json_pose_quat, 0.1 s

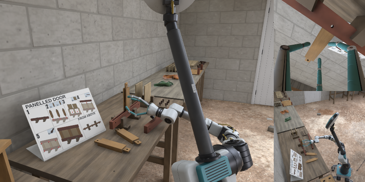R 877 -72 985, 78 58 23, -59 81 -3, 76, tips 0 -45 199, 38 22 199, -38 22 199. Base. Camera -297 533 1439, 84 -47 -28, -49 -87 0
{"arm": {"position": [0.877, -0.072, 0.985], "rotation": [0.747, -0.203, 0.588, 0.234], "gripper": 0.076, "thumb": [0.000, -0.045, 0.199], "index": [0.038, 0.022, 0.199], "middle": [-0.038, 0.022, 0.199]}, "base": [0.000, 0.000, 0.000]}

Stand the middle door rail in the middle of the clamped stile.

{"arm": {"position": [0.846, -0.085, 0.972], "rotation": [0.714, -0.201, 0.630, 0.231], "gripper": 0.084, "thumb": [0.000, -0.048, 0.199], "index": [0.042, 0.024, 0.199], "middle": [-0.042, 0.024, 0.199]}}
